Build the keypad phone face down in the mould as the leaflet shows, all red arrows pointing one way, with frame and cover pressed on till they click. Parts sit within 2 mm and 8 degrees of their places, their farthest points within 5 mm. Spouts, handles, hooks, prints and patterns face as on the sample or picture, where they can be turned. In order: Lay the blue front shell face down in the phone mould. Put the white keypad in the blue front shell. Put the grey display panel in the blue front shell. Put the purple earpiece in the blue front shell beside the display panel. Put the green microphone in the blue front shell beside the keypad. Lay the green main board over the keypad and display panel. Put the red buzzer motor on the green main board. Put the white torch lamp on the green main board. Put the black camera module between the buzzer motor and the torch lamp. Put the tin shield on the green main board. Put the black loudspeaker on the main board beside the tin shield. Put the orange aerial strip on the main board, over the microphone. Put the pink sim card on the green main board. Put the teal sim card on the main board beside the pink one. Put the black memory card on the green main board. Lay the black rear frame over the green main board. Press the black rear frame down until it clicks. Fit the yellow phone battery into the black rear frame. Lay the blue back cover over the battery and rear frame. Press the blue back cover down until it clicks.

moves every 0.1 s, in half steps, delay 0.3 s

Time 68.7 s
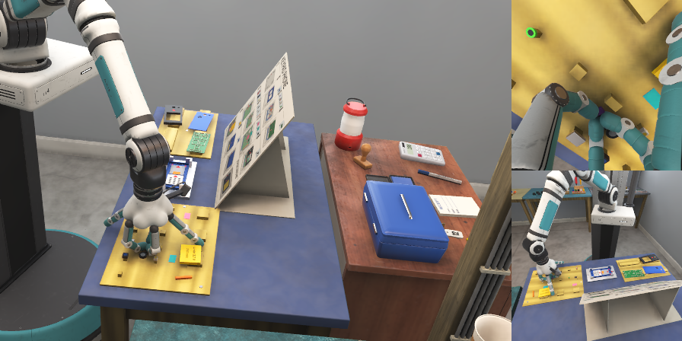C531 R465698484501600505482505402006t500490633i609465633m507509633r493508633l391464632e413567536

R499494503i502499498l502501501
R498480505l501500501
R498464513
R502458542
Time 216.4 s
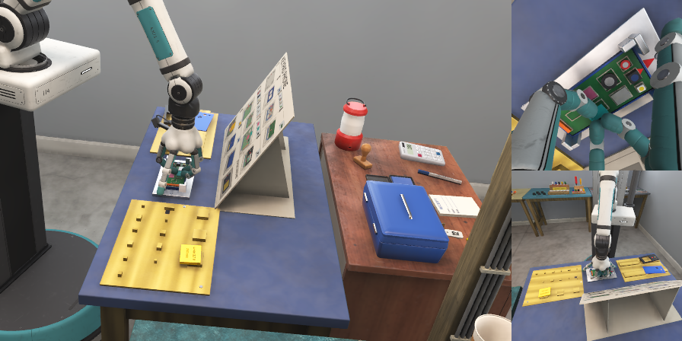C531 R474693556499600500600501496010t500487632i603467638m507511632r492511632l397467637e418547574

R497500499
hold
hold
Ri503499497m500499500r500499500
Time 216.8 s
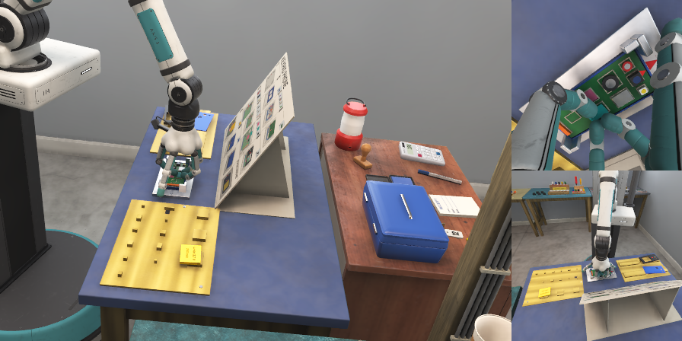C531 R474694556499600500600501497010t500487632i603467638m507511632r492511632l397467637e419548574

Ri501500499m500499500
Rt500499500i501500500m500501500r500501500
hold
Rt500498500m501501500r499501500
Rt500497500i503499498m502502500r498502500l498499498
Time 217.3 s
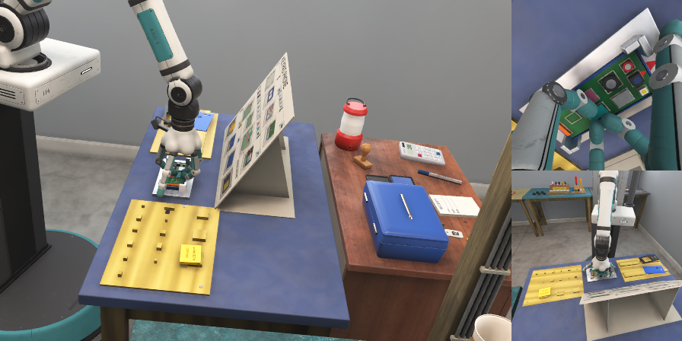C531 R474694556499600500600501497010t500487632i602467639m507511632r492511632l397467637e419548574

Ri506498495r499501500l494498495
Ri507497494l493497494
Ri506498494l493498494
Ri504498496
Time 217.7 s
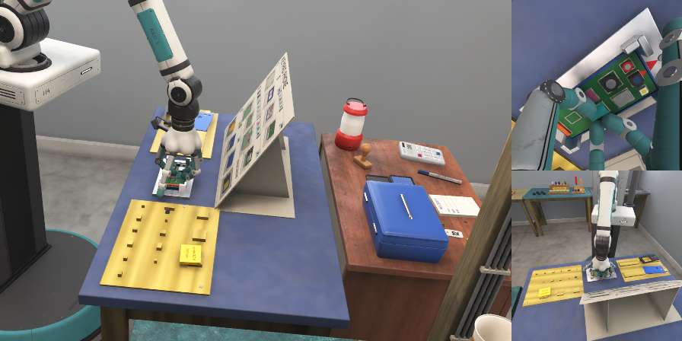C531 R474694556499600500600501497014t500485632i605466637m509512632r491513632l396466637e419548574

Ri503499497
Rl498499499
hold
hold
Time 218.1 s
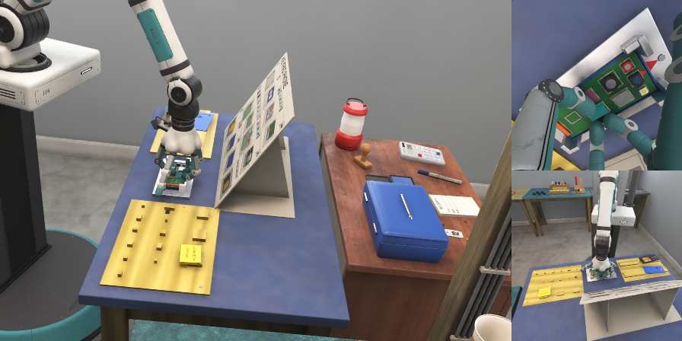C531 R474694556499600500600501497016t500484632i612464630m509513632r491513632l388464630e419548574

hold
Rl499500499
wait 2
Rl498499498
hold
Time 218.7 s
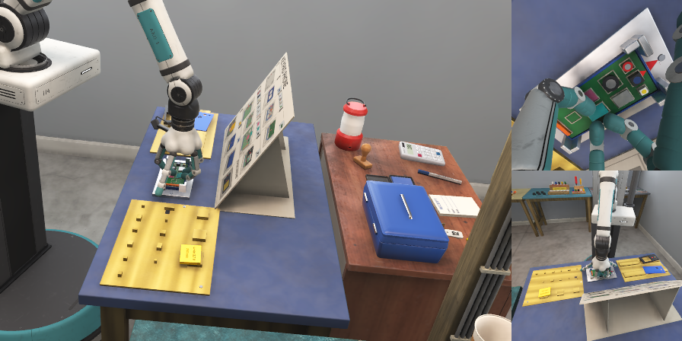C531 R474694556499600500600501497016t500484632i612463629m509513632r491513632l389464631e419548574

hold
Rl499500499
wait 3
Rl498499498
hold
hold
Rl500500499
hold
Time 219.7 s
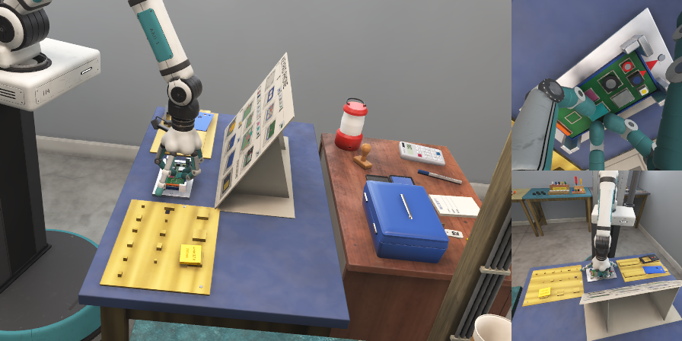C531 R474694556499600500600501497016t500484632i612463629m509513632r491513632l388463630e419548574

Rl499500499
Rl498499498
Rl498499498
Rl497499497
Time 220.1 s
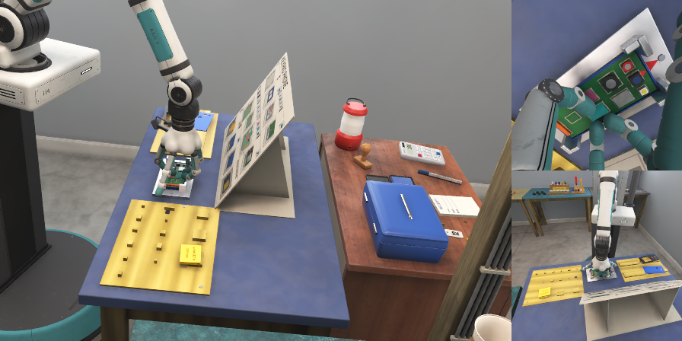C531 R474694556499600500600501497016t500484632i612463629m509513632r491513632l390464632e419548574

hold
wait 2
R498494494
R499488492503500501500
R500490494506500504500
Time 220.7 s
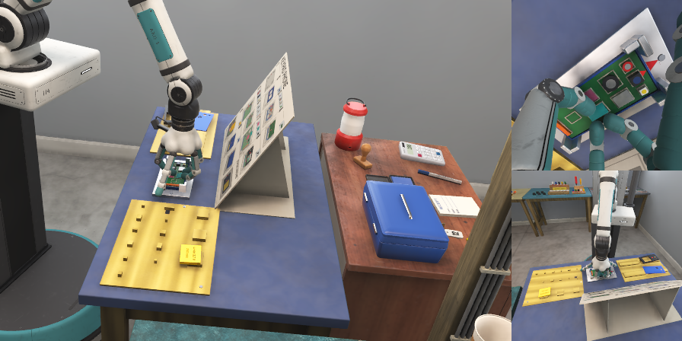C531 R474694556499600500600501497016t500484632i612463629m509513632r491513632l389464631e419548574

R499496498506500506500
R499504498
R499508498
R494506502
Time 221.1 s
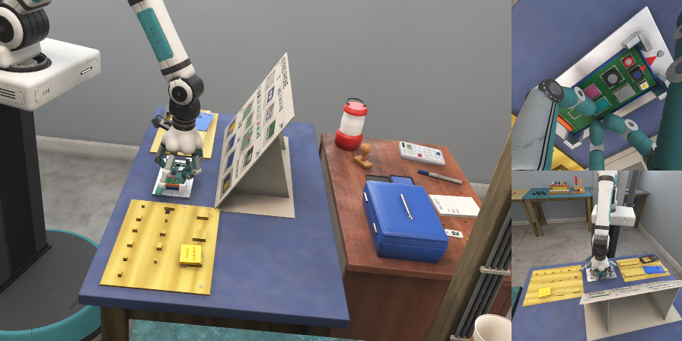C531 R474693555497600502600503497016t500484632i612463629m509513632r491513632l389464631e418548573

R493500504
R491498505
R491498505
R493498504
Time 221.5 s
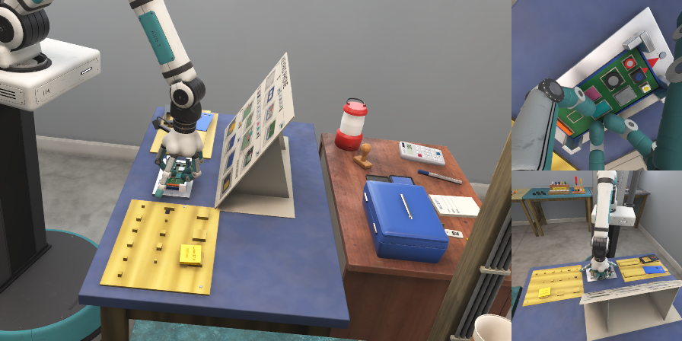C531 R473694555496600503600504497016t500484632i612463629m509513632r491513632l389464631e419549573

R493498504
hold
hold
R499498498
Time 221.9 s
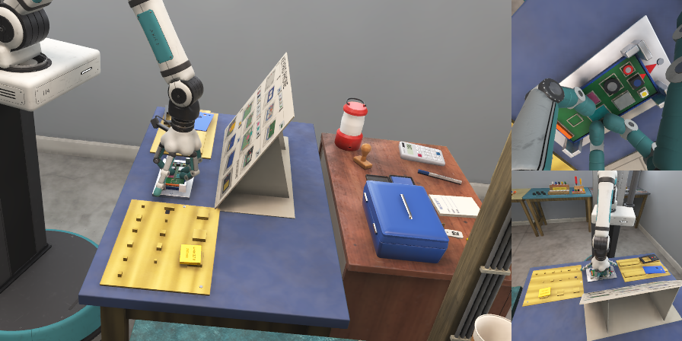C531 R472694557496600503600504497016t500484632i612463629m509513632r491513632l389464631e419548573

R501498497
R501494496
R499488496
R497482491
R493482486
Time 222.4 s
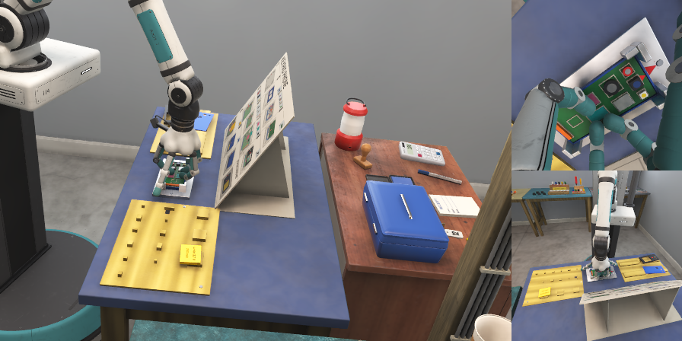C531 R472694557496600503600504497016t500484632i612463629m509513632r491513632l389464631e419548573

R494488489
hold
hold
R497498499
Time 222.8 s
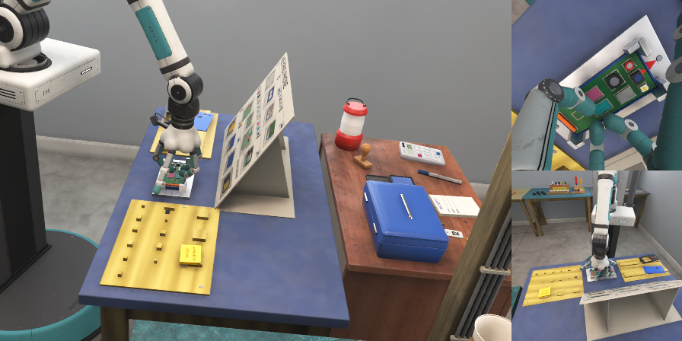C531 R472691555496600503600504497016t500484632i612463629m509513632r491513632l389464631e417547573

R497496497500498500500
R498488488500492500500
R499482477500482500500
R498486465499464498500
R498494456501450496500t500498500m501502500r499502500
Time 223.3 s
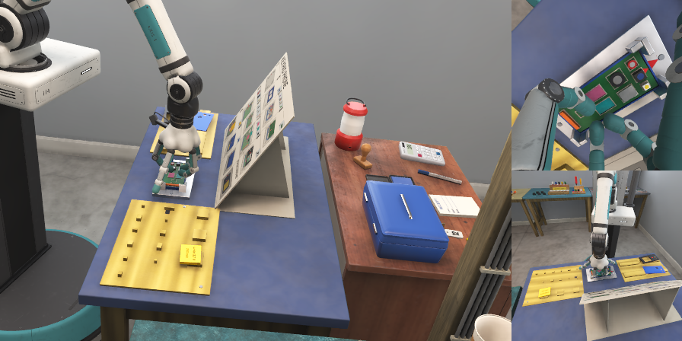C531 R472691554496600503600504498016t500484632i612463629m509513632r491513632l389464631e416547573

R499498454501442496500t500496500m502503500r498503500
R500498456501438496500
R498498458501438496500
R497498461501438496500
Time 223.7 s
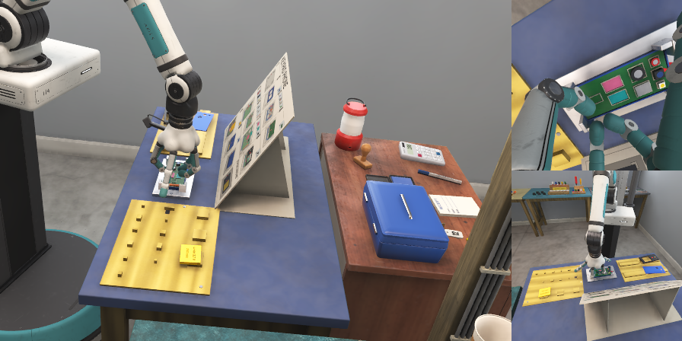C531 R472688546497600502596502527018t500483632i612463629m510514632r490514632l389464631e415547569

R497498461501438496500
R496498459502438495500
R496500459502438495500
R498502456502440495500
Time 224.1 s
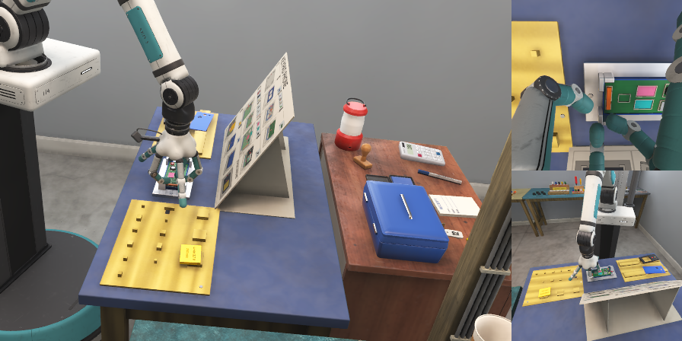C531 R472688537499600502574499568023t500480632i612463629m511516632r489516632l389464631e414547565

R498504458501446497500
R497508461502454499500
R498516469501468497500
R499520479501482497500
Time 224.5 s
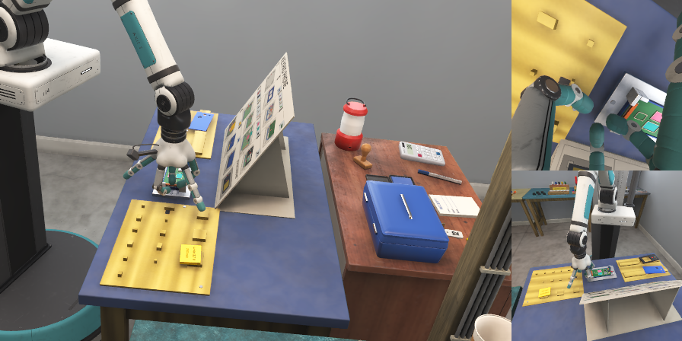C531 R472689528501600504537496593023t500480632i612463629m511516632r489516632l389464631e414550560

R499514490500492500500
hold
hold
hold
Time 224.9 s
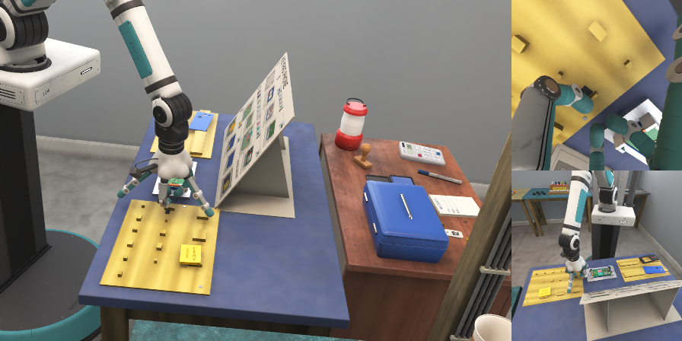C531 R472692523501600506517494598023t500480632i612463629m511516632r489516632l389464631e415553556

hold
hold
R498498501
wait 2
R498510501
R498520501
R498524501
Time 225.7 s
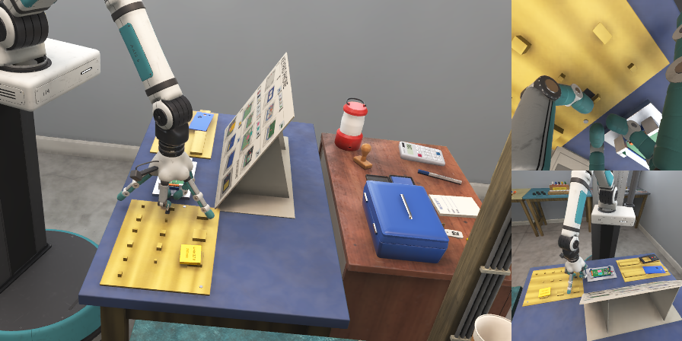C531 R472693522501600505516495599023t500480632i612463629m511516632r489516632l389464631e416553556

R500520500
R498512501
hold
R489500499
